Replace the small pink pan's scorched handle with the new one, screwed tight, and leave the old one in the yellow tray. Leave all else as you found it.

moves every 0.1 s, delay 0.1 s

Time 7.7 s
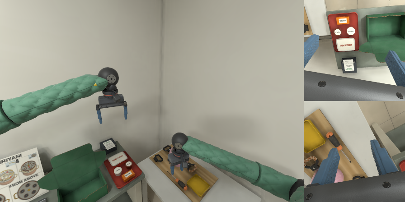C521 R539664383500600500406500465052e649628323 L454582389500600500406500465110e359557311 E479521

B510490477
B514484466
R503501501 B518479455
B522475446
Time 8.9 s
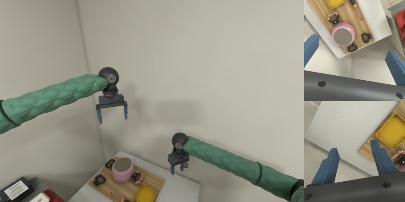C521 R539665382499600500406499465052e649627321 L454582388500600500406500465110e358557310 E479521

B516482462
B511488474
B505494486
hold
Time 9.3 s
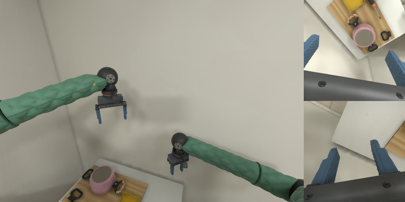C521 R538665381499600500406499465052e649628321 L454582387500600500406500465110e358557310 E479521

hold
hold
hold
hold
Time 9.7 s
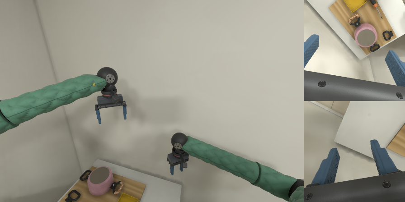C521 R539664382500600500406500465052e649628323 L454582388500600500407500465110e359557311 E479521

hold
hold
hold
hold
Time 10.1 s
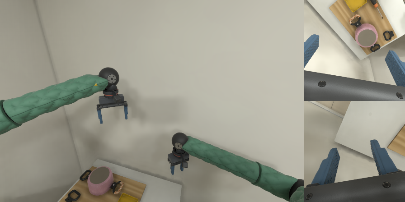C521 R539665383500600499406499465052e649628322 L455582389500600500406500465110e359557311 E479521

hold
E508510
E528536
E554569
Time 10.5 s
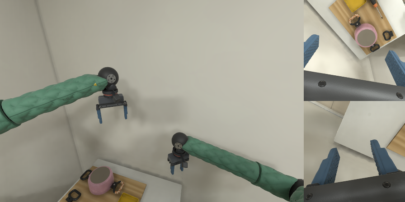C522 R540664382500600500406500465052e650628322 L455582389500600500406500465110e360557312 E479521

E575596
E583605
E573593
E550563
